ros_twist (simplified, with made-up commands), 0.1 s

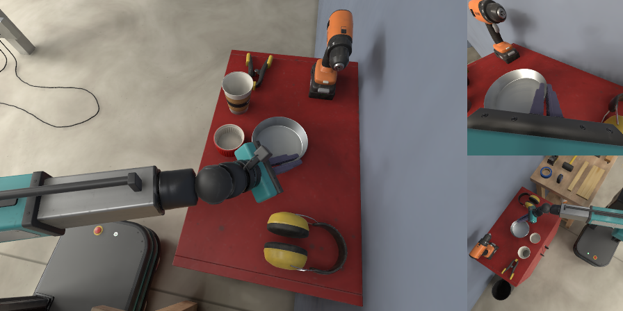R 429 -811 61, 56 -61 -56, -81 -56 -19, 6. Camera 130 -739 671, 42 13 -90, 19 -98 -5

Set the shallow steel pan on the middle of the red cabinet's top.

twist: {linear: {x: 0.053, y: -0.011, z: -0.087}, angular: {x: 0.00, y: 0.00, z: 0.00}}
gripper: {position: 0.000}
